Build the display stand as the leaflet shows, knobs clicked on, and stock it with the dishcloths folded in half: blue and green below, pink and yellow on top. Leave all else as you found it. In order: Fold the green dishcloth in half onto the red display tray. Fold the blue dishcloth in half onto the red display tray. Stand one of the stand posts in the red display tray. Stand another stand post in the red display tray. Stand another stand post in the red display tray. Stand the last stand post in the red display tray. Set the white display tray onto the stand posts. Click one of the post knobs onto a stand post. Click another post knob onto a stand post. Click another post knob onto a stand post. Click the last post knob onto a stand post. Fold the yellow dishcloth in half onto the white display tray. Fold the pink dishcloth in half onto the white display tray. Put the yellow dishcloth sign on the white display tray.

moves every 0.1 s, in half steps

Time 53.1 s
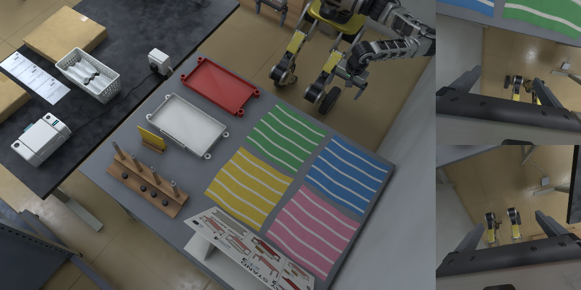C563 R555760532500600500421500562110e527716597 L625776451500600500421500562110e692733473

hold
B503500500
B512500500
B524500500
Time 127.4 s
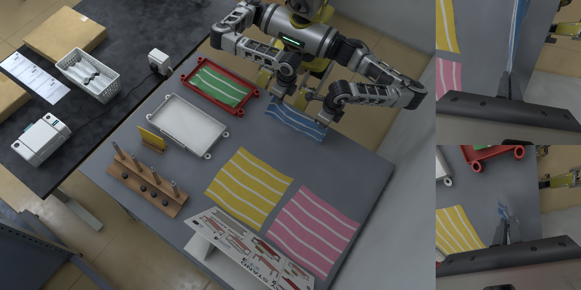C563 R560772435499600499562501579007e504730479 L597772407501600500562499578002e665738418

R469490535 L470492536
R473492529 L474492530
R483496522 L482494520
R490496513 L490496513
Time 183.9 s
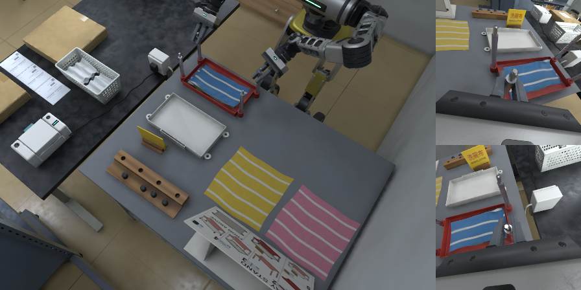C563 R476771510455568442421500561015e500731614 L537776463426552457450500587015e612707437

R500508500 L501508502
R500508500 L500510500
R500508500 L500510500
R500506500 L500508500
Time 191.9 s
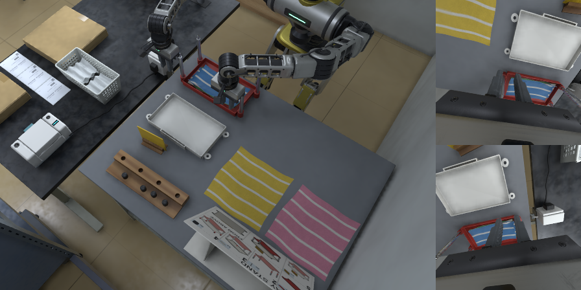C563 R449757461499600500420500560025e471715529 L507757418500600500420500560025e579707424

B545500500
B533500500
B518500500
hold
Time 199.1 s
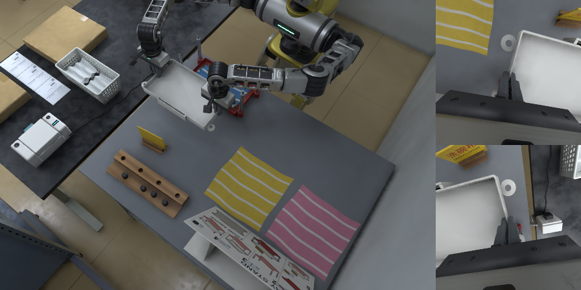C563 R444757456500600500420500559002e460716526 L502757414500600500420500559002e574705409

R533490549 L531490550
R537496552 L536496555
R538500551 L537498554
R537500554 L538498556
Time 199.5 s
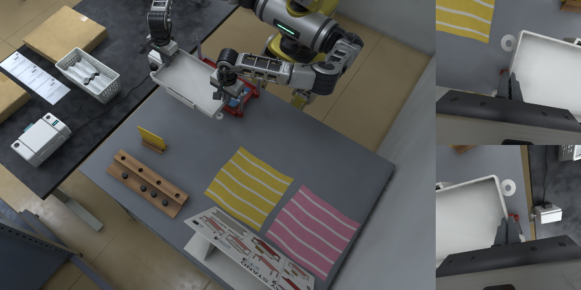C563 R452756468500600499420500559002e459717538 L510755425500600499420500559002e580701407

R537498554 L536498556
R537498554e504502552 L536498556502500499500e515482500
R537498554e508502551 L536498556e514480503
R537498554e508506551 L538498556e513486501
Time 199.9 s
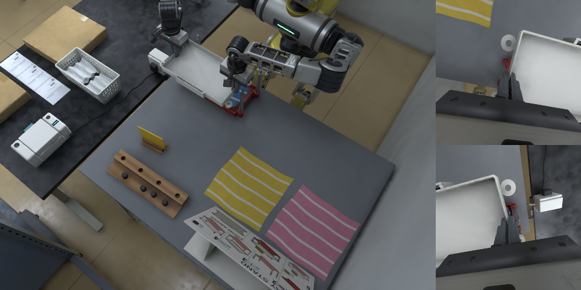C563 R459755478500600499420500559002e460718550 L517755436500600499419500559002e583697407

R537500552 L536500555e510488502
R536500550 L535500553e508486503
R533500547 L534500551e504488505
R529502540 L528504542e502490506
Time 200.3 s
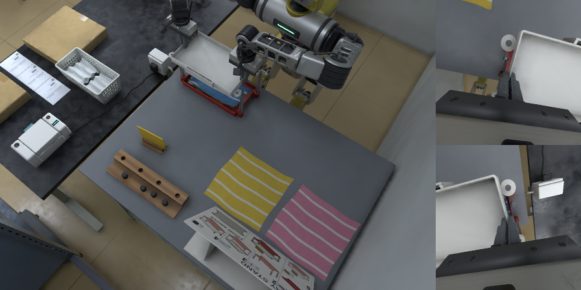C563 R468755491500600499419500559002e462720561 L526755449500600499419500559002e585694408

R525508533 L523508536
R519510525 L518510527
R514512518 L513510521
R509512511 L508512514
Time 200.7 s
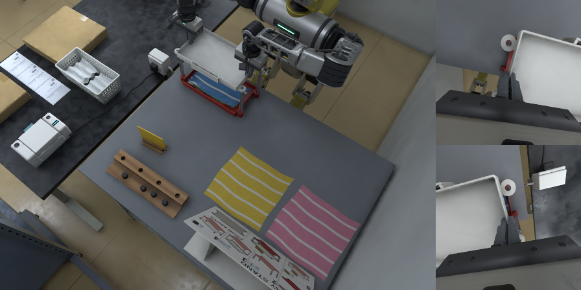C563 R473757497500600500419500559002e464723566 L530757455500600500419501559002e585693409

R506512508 L505512511
R505508507 L504508509
R503504503 L502504506
hold
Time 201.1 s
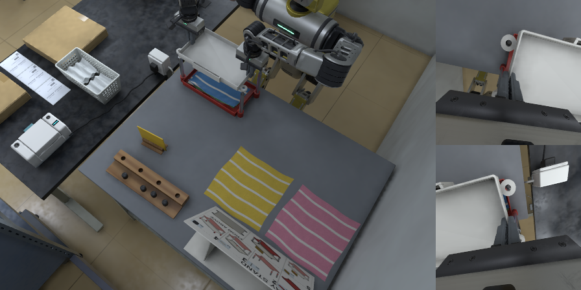C563 R474759499500600500419500559002e465724568 L531759456500600500419500559002e584694409

hold
L498500501
hold
R500500500
R498502501 L496502502
R497504499 L496504502
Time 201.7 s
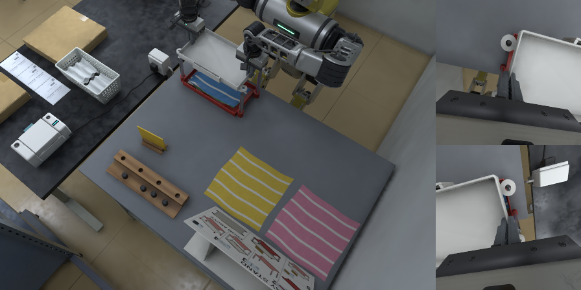C563 R474760499500600500419500559002e465724568 L531760457500600500420500559002e584694409

R497506499 L496506502
R497506499 L496506502
R499504498 L498504501
R501504497 L498504501
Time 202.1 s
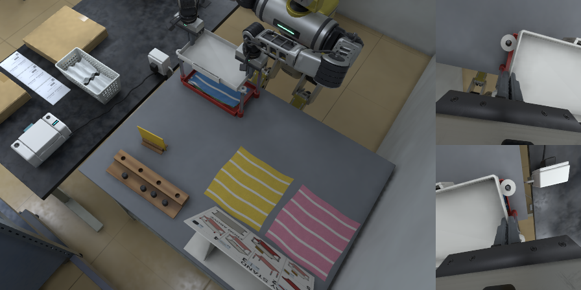C563 R473761499500600500419500559002e465724569 L531761457500600500419501559002e583694409

hold
R499502498 L498502501
R499502498 L498502501
R501504497 L498504501
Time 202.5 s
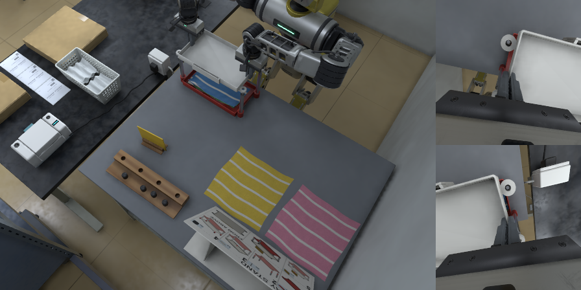C563 R473762499500600500419500559002e465724569 L531762457500600500419500559002e583695409

hold
R502502499 L498502501
R500502500 L498502501
R499504498 L498504501
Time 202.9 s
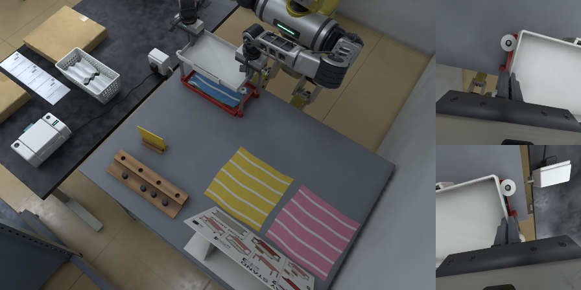C563 R473763499500600500419500559002e465725569 L531762457500600500420500559002e583695409

hold
R501502497 L500502500
R501504497 L500504500
R501506497 L498506501
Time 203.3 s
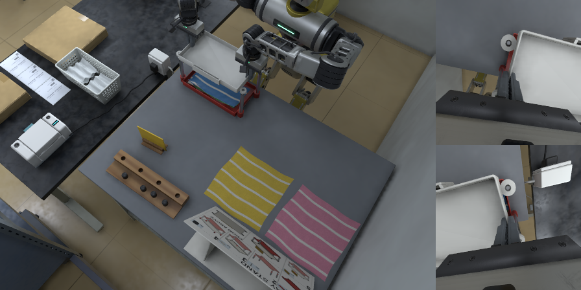C563 R473763499500600500419500559002e465725569 L531763457500600500419500559002e583695409

R500506500 L498506501
R500506500 L498506501
R499506498 L498506501
R501506497 L500506500
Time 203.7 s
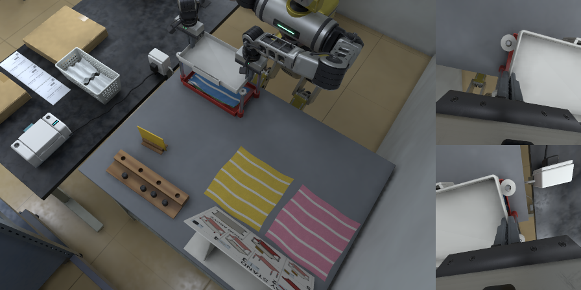C563 R473765499500600500419500559002e465725569 L531765457500600500419500559002e582696408

R502506499 L500506500
R500506500 L498506501
R499506498 L498506501
R499506498 L498506501
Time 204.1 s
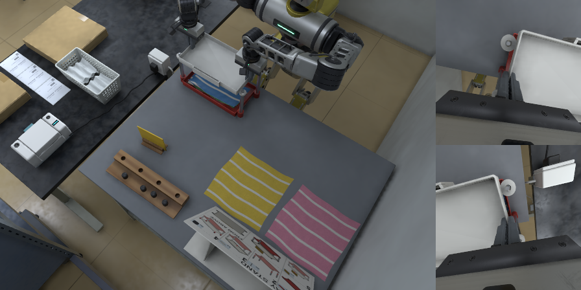C563 R473767499500600500419500559002e465726570 L531766457500600500419500559002e582697408

R502504499 L500504500
R502506499 L500504500
R500508500 L498506501
R500500500 L500500500
hold
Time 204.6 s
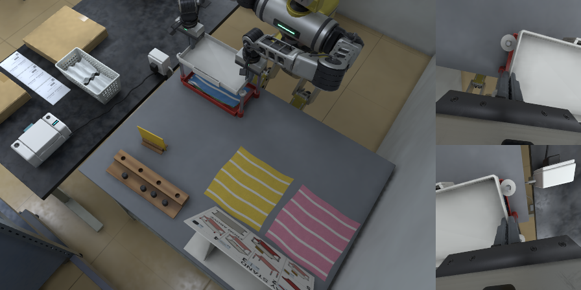C563 R473767499500600500419500559002e465726570 L531767457500600500419500559002e582697408

hold
hold
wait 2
R500500500500500500523 L499500503500500500523
hold
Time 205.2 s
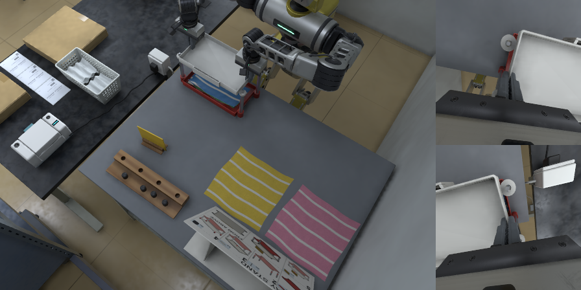C563 R473767499500600500419500559017e465726570 L531767457500600500419500559011e582697408

hold
hold
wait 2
R500496500 L500496500
R500490500 L500490500
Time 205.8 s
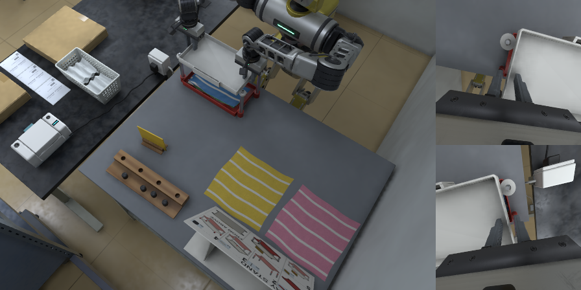C563 R473766499500600500419500559025e465726570 L531766457500600500420500559025e582697408

R500482500 L500482500
R500474500 L502474499
R497468497 L503468497
R492466492 L503466492
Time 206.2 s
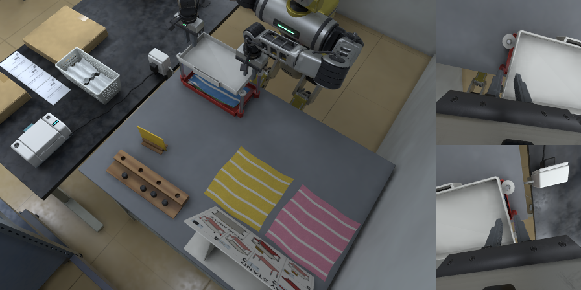C563 R473760499500600500419500559025e465724569 L531760456500600500419500559025e584695408

R482470482496502502500 L506470484
R469476472493504505504 L513474475
R453482461489508511500 L520482464
R441488451484510513500 L527488454
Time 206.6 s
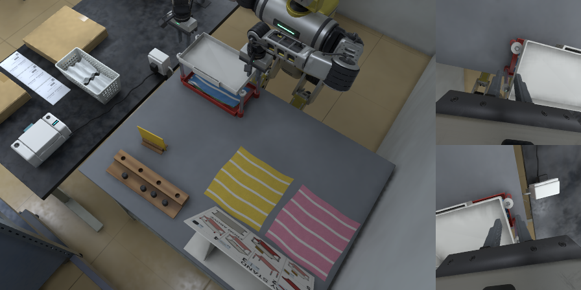C563 R464755492494600493422500563029e463722564 L535755450500600500419500559025e590694406

R434490445484512513500 L529492449
R431492442485512515504 L530494447e554506478
R432494441483512516500 L530496447e553506480
R437496448483512516500 L530494451e547510483
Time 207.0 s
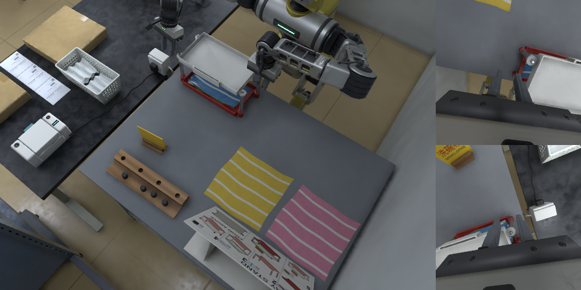C563 R451753481484597484427500569033e461722558 L540754439500600500419500559025e601696401

R443500456486508514500 L524496458500508500500e540514486
R453504465489506511500 L520500464500520500503e532514489
R463506474491506510500 L516502470499526498500
R470506480493504509500 L513502475499528498500
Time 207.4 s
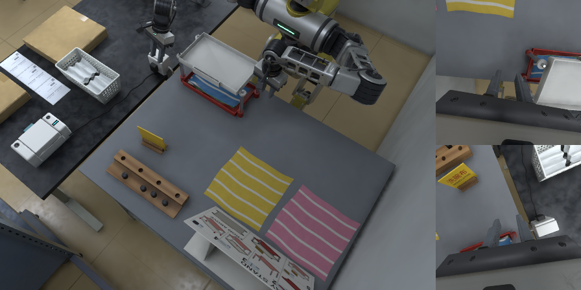C563 R440754472474594476432500573033e460722555 L546753431500600500430500571028e609699398

R473508483494504507500 L512502478500530500500
R474510485494504507500e500498500 L513504479500530500500
R474510485493504509500 L512504478500530500500
R476508484493504509500 L512502478500530500503
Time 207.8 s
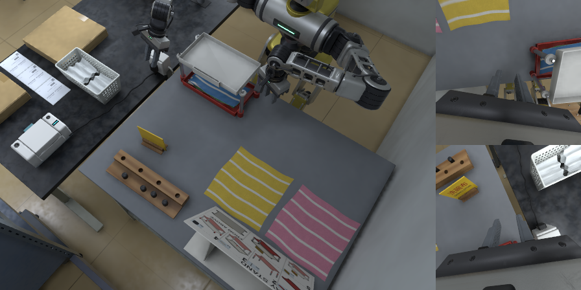C563 R434756469468591473434499575033e460722554 L548754426500600500448500585028e613702396

R476510484494504507500 L513502479500530500500
R474510485494502507500 L511504480500530500500
R474510485494502507500 L511504478500530500500
R475508487495504509500 L512502478500530500500
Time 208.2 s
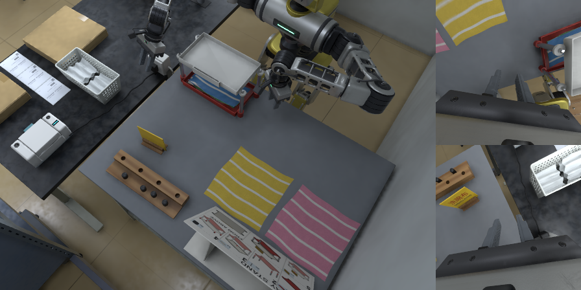C563 R428758465462588470436499577033e459723552 L551755421500600501470500595031e617706394

R477508486493504509500 L513502479500530500500
R476510484492504508500 L513504479498530501500
R474510485494504507500 L512504478498530501503e517506499
R474508485494504507500 L512504478499530498500e517504499
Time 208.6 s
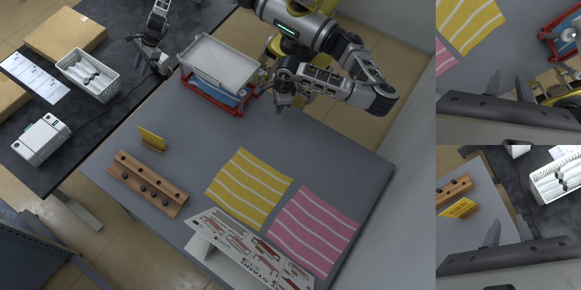C563 R423760462457584467438499579033e459724550 L554755417500600500490500599031e622708394

R476508484494504507500 L511502480500530500500
R475510487495504509500 L511504480500530500500
R475508487493504509500 L512504478500530500500
R474508485492504508500 L512502478500530500500
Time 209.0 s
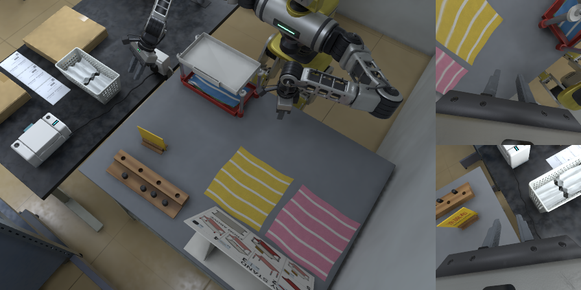C563 R417762458450579465441499581033e459725549 L557756411500600500516500599034e625711393

R476510484494502507500 L513502479500530500500
R476508484495502509500 L513504479500530500503
R475508487495504509500 L512504478500530500500
R475508487494504507500 L511502478499530498500
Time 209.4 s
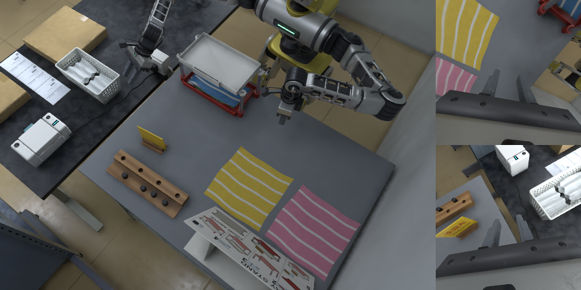C563 R412764455445575463443499582033e458726546 L559757407500600500536500593037e629713393

R476508484492504508500 L511502480499530498500
R477508486492504508500 L511504480500530500500
R478508488494504507500 L511504480500528500500
R480506489496502506500 L510502483498524501503
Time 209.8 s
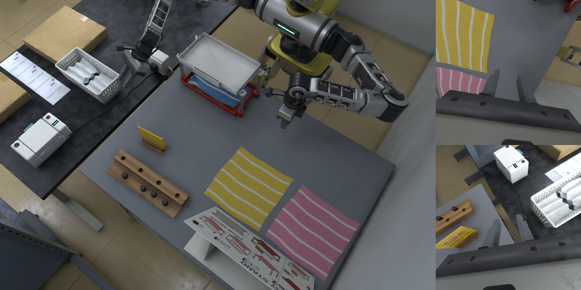C563 R406766452440570461446500584033e458728543 L562758402501600500558500581038e632716393

R488504492498502505500 L506502489500516500500
R494504496 L504502494500508500500e505496502
R495502498 L503500497500504500500
hold
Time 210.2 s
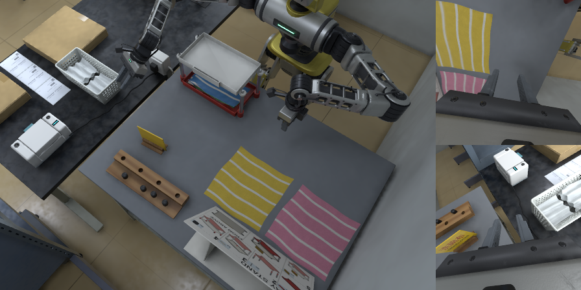C563 R404767451439569461446500584033e458729542 L563758401501600500564500577040e633715393

hold
hold
B500500503
B500500513
B500500528
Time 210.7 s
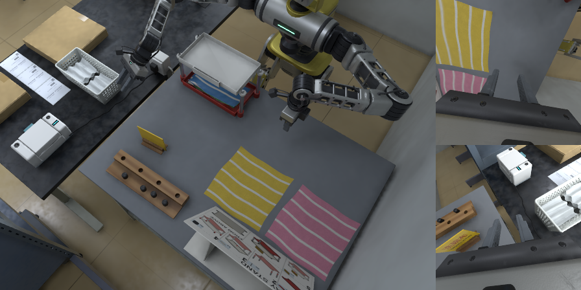C563 R406767446440569459444500583033e457729540 L566758400501600500561500579040e635715394

R503500497 B500500542
B500500553
L502500499 B500500561
R502500499 B500500567
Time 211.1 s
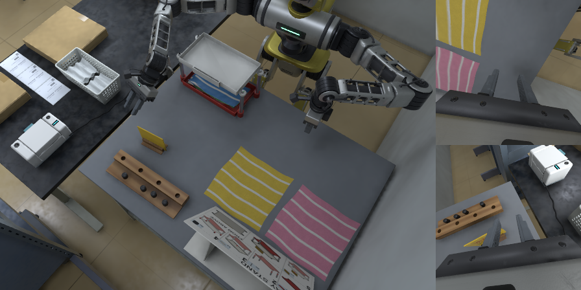C563 R420767417448569450430500572033e454729520 L585758399501600500547500588040e653715404

B500500571
B500500571
B500500568
B500500562
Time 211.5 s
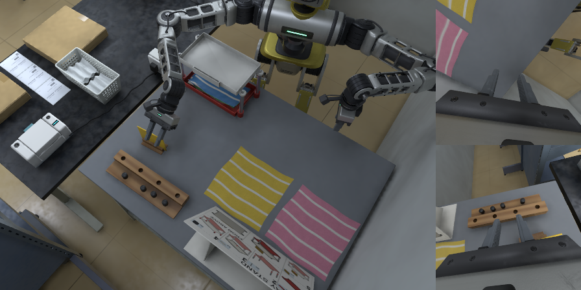C563 R444767384460569440417500555033e455729491 L609758402500600500527500596040e674716422

B500500553
B500500541
R498500501 B500500528
R496500502 L498500501 B500500514
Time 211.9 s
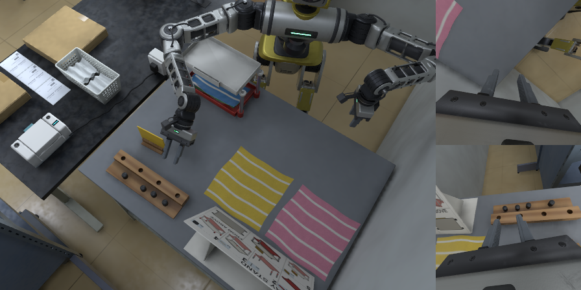C563 R459767369467569435411499545033e458729475 L621758406500600500516500599040e685716435

R496500502 L497500499
hold
hold
hold
R500504496
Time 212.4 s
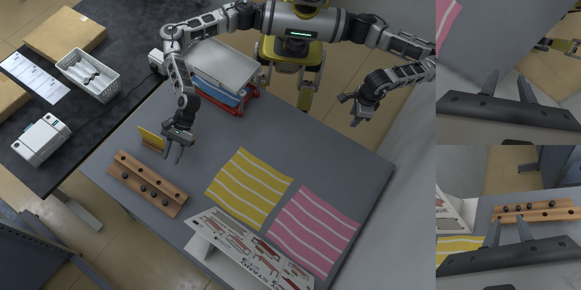C563 R459767369467569435411500545033e459729474 L621758406501600500516500599040e685715435

R498512490500502500500
R499522481500504500500
R497528473500506500500
R495536467500508500500
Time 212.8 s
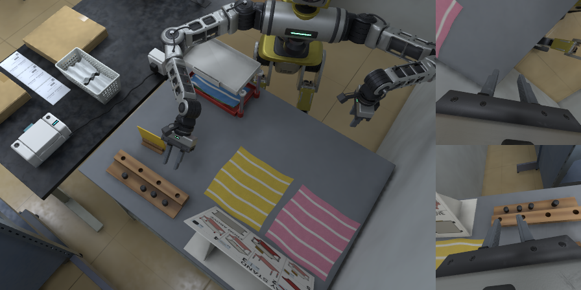C563 R459771365465569436412500548033e461730470 L621758406501600500516500599040e685715435

R495542463502510499500
R495542463502510499500
R495540463500508500500
R495538467500508500500
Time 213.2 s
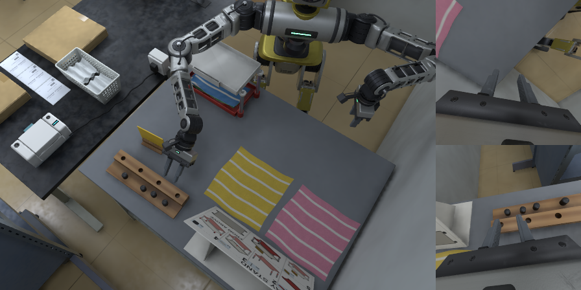C563 R458780357461570440416500554033e467734461 L621758406501600500516500599040e685715435

R495536472500506500500
R494532474
R491528478500502500500
R491524482
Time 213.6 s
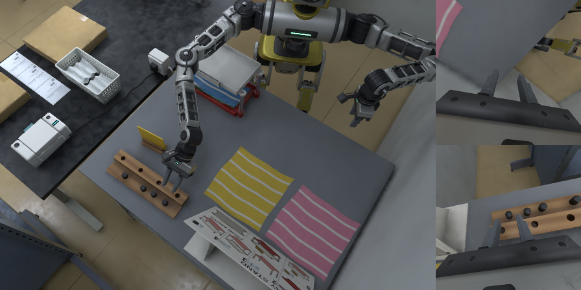C563 R456787351459570441417500556033e473737454 L621758406501600500516500599040e685715435

R491522484
R490522487
R490522487
R492520486
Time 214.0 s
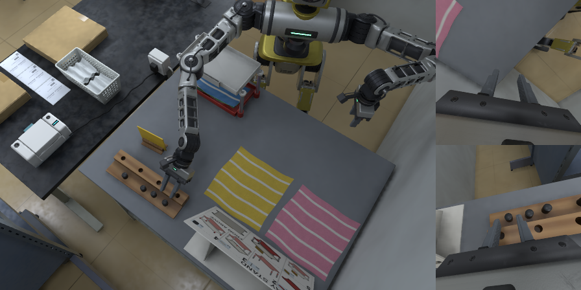C563 R454792348459570441418500557033e478740451 L621758406501600500516500599040e685715435

R491518489
R495512493
R498506494
R498502496
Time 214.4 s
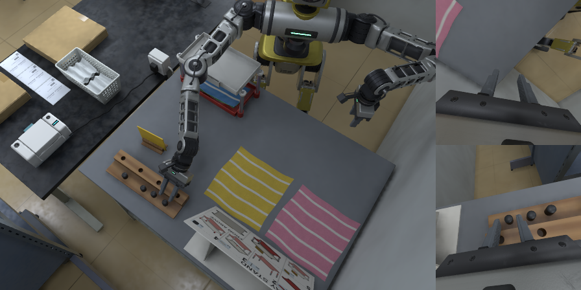C563 R453796346459570441418500557033e481742448 L621758406501600500516500599040e685715435

hold
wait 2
R498502501
R497504499
R499506498
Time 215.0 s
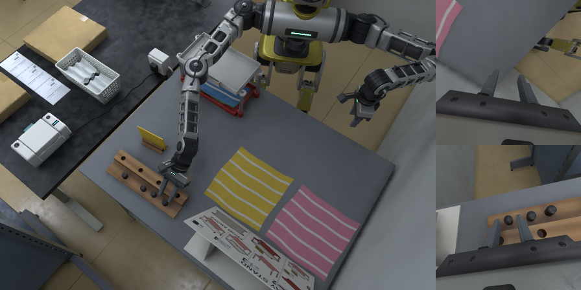C563 R452796345459570441418500557033e481743448 L621758406501600500516500599040e685715435

R500508496
R498510494
R498510494
R498510496498498501500
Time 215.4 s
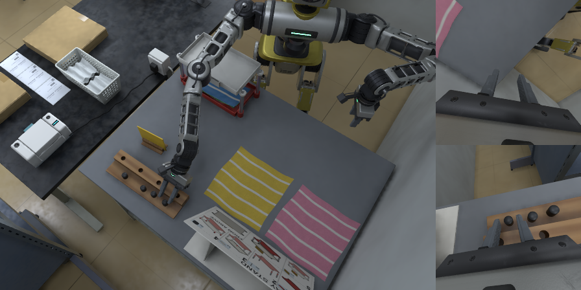C563 R452798344459570441418500557033e484744446 L621758406501600500516500599040e685715435

R498510496
R497510497
R500510494
R498510494
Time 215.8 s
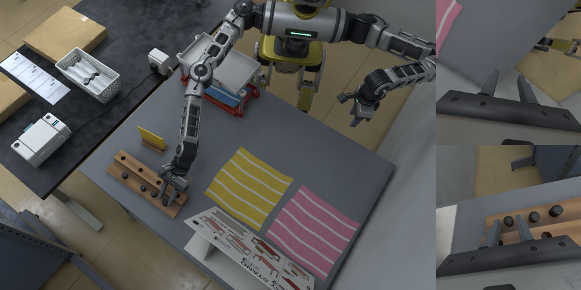C563 R451800343459569440417500556033e486746445 L621758406501600500516500599040e685715435

R498510496
R497508497
R498508496
R498506496
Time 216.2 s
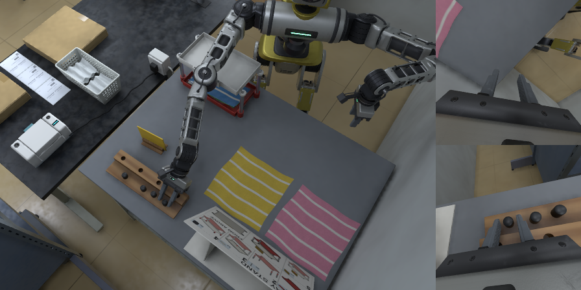C563 R451803343459569440417500556033e490747444 L621758406501600500516500599040e685715435

R499504498
R497502499
R497502499
R502502499
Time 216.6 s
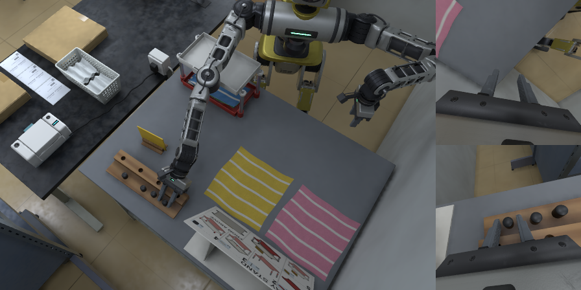C563 R451803342459569440417500556033e492748442 L621758406501600500516500599040e685715435

hold
hold
R498500501500500500466
hold
